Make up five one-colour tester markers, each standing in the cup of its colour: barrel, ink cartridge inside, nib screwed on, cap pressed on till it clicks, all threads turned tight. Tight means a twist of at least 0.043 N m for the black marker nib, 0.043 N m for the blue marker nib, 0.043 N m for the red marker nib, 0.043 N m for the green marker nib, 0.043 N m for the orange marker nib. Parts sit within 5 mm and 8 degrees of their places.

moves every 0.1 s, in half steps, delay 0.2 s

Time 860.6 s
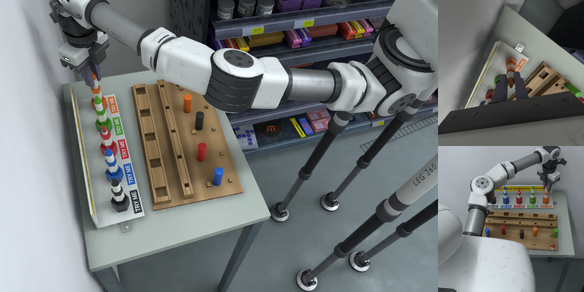C556 R439672405500600501547500589016e516616356

hold
R500502497497508500500
R500502500497542500500
R500502500498582499500
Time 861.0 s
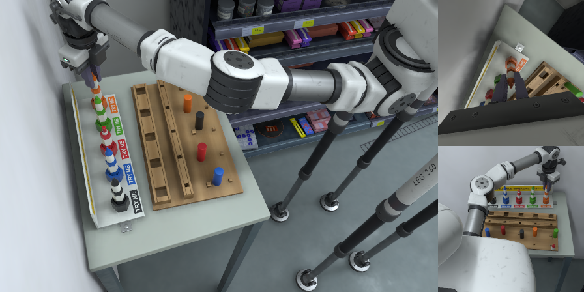C556 R439672405500600501547499588016e516616356

R500502500498602499500
R500502500500608500500
R502502501500608500500
R500502503500606497500
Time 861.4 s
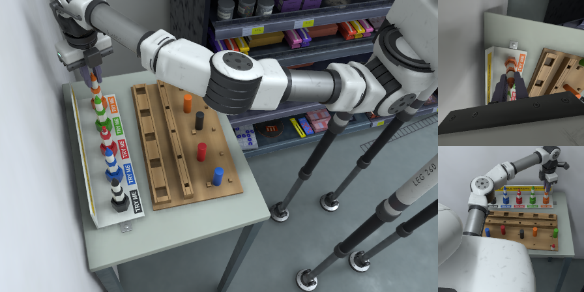C556 R439672405500600500588500548016e516617356

R500502503500606497500
R500502503501606498500
R502502501501606498500
R502502501501608498500
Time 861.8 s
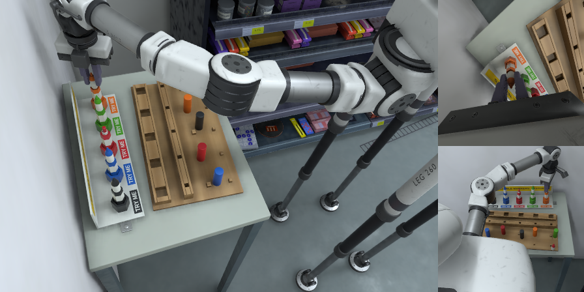C556 R439672405499600500596501473016e515618356

R500502503500608497500
R500502503500606497500
R502502501501606498500
R502502501501606498500
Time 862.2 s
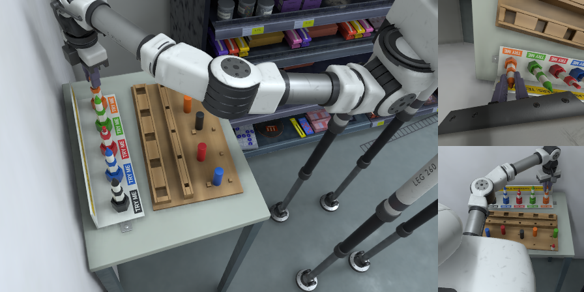C556 R439672405499600500549500413016e515619356

R500502500501606498500
R499502502500600497510
R500502500500562500506
R500502500500512500500
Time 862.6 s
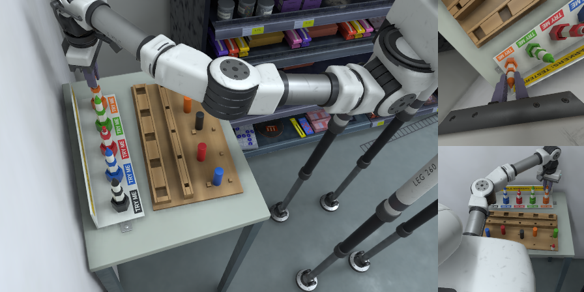C556 R439672405500600500475500403016e515620357

R500502500500456500500
R499500502500416500500
R500498500500398500500
R500498500500394500500
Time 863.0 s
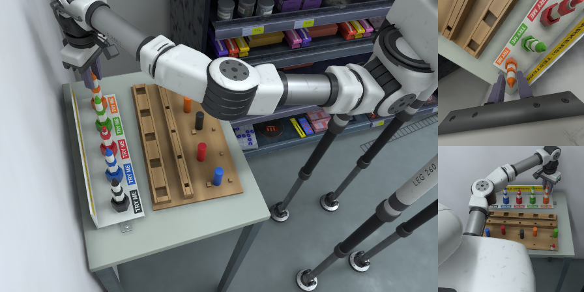C556 R439673405500600500479500402022e515620356

R498498499500394500500
R498500499500394500500
R500500500500394500500
R500500500499394502500
